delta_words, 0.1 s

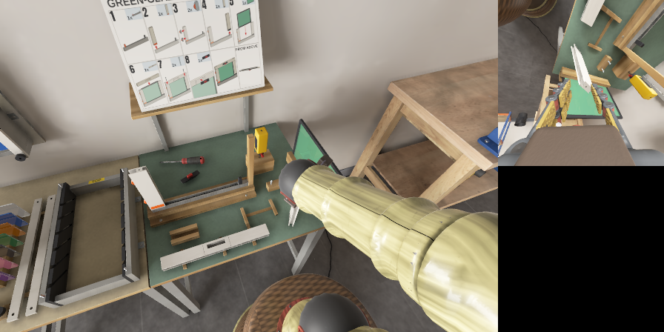R 155 609 380, 21 87 45, -74 -15 65, 44. Base. Head -19 52. Camera 865, 0 78 62, 100 0 0

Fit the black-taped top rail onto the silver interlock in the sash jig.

R right 2 near 1 tipaway 1 ccw 9 tipright 2 B500500500
